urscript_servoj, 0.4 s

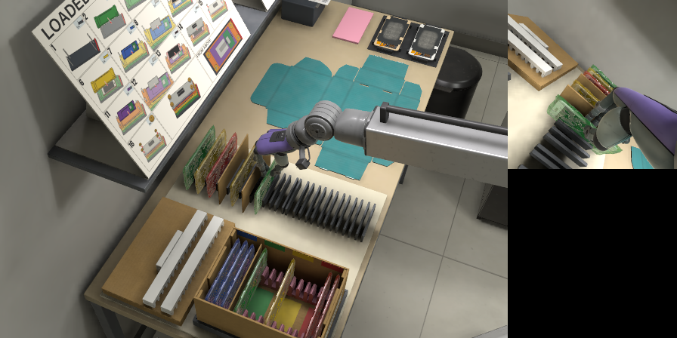R joints -15 81 261 4 -43 -7, 859 237 91, 1 0 -100, 94 34 1, 4, tips 15 39 121, 23 59 122, 7 57 123, -8 30 74, -17 31 65. Torso joints 672. Base. Camera 292 946 1205, 42 -48 -77, -76 -65 0
servoj([-0.2556, 1.4074, 0.261, 0.0755, -0.7575, -0.1302])
rq_move(244)
set_thumb([0.015, 0.039, 0.121])
set_index([0.023, 0.059, 0.122])
set_middle([0.007, 0.057, 0.123])
set_ring([-0.008, 0.030, 0.074])
set_little([-0.017, 0.031, 0.065])
set_torso([0.672])
set_base([0.000, 0.000, 0.0000])

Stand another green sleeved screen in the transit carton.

servoj([-0.2657, 1.4717, 0.248, 0.0620, -0.8207, -0.1089])
rq_move(255)
set_thumb([0.016, 0.050, 0.117])
set_index([0.023, 0.055, 0.121])
set_middle([0.006, 0.049, 0.119])
set_ring([-0.008, 0.028, 0.067])
set_little([-0.016, 0.030, 0.059])
